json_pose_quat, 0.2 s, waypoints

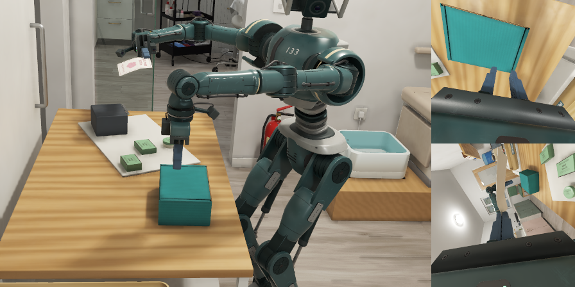R 500 -250 1134, 25 97 -5, -11 -3 -99, 0. L 647 324 1027, 1 -2 -100, 41 91 -1, 28. Base. Camera 1203 1447 1639, -47 -79 -40, -87 48 8
{"right": {"position": [0.500, -0.250, 1.134], "rotation": [0.686, -0.714, 0.129, -0.052], "gripper": 0.000}, "left": {"position": [0.647, 0.324, 1.027], "rotation": [0.007, 0.209, 0.978, -0.008], "gripper": 0.028}, "base": [0.000, 0.000, 0.000]}

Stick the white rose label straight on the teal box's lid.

{"right": {"position": [0.481, -0.208, 1.162], "rotation": [0.689, -0.705, 0.156, -0.054]}, "left": {"position": [0.648, 0.324, 1.027]}}
